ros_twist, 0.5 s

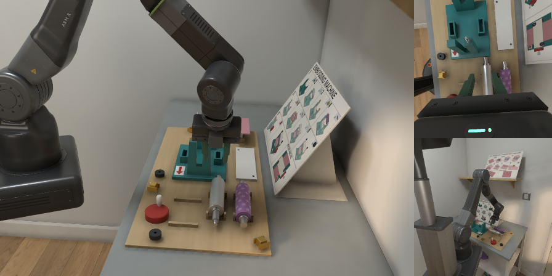R 492 -166 126, 13 31 -94, 91 -41 -1, 38. Base. Camera 153 -971 600, 33 84 -44, 94 -35 3

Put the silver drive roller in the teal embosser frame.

twist: {linear: {x: -0.014, y: -0.075, z: -0.084}, angular: {x: -0.15, y: 0.07, z: 0.00}}
gripper: {position: 0.054}
cmd_vel: {linear: {x: 0.000, y: 0.000}, angular: {z: 0.000}}
